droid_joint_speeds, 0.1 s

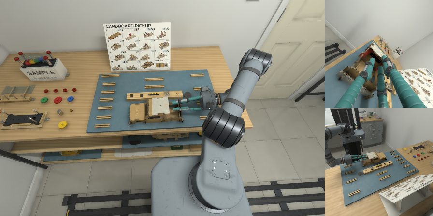R joints 15 21 72 111 25 96 -122, 456 71 110, -1 99 -14, -1 14 99, 28. Torso joints 775. Base. Camera 10 164 775, 54 -3 -84, -6 -100 0

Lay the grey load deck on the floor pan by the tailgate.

[-0.02, 0.00, 0.01, 0.02, 0.02, -0.02, -0.02, 0.78, 0.000, 0.000, 0.000, 0.00]
